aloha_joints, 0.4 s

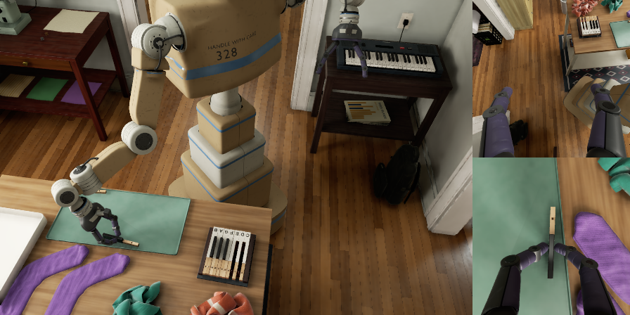R joints 22 22 91 61 0 -100 -36, 212 -604 30, 35 28 -89, 62 -78 0, 9, tips 0 -13 146, 0 13 147. L joints -13 132 26 143 -30 7 -144, 340 234 400, 42 -40 -82, -74 -67 -5, 126, tips 0 75 146, 0 -74 147. Torso joints 508. Base. Camera 946 -661 1149, -52 40 -76, 60 80 0
[-0.227, 2.302, 0.453, 2.496, -0.518, 0.113, -2.508, 1.00, 0.000, 0.075, 0.146, 0.000, -0.074, 0.147, 0.380, 0.385, 1.595, 1.062, -0.006, -1.744, -0.630, 0.07, 0.000, -0.013, 0.146, 0.000, 0.013, 0.147, 0.508, 0.000, 0.000, 0.000]

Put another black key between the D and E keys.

[-0.227, 2.302, 0.453, 2.496, -0.519, 0.113, -2.508, 1.00, 0.000, 0.075, 0.146, 0.000, -0.074, 0.147, 0.380, 0.385, 1.595, 1.062, -0.006, -1.744, -0.630, 0.00, 0.000, -0.003, 0.142, 0.000, -0.004, 0.139, 0.508, 0.000, 0.000, 0.000]
